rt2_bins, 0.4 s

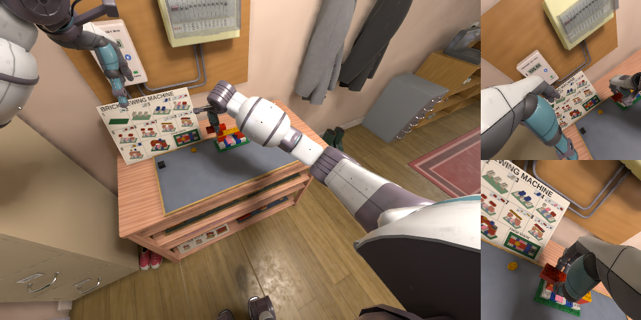R 802 -127 945, 0 0 -100, 100 -2 0, 25, tips 22 36 153, 34 82 154, 9 82 154. L 688 129 1249, 0 0 -100, -100 0 0, 119, tips 22 14 152, 30 -130 154, 6 -130 154. Camera 150 -25 1497, 59 -21 -78, -33 -94 0

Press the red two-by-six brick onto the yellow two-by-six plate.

0 148 73 119 128 129 148 233 128 128 128 128 128 128 128 128 128 128 128 128 128 128 128 0 128 128 128 128 128 128 128 128 128
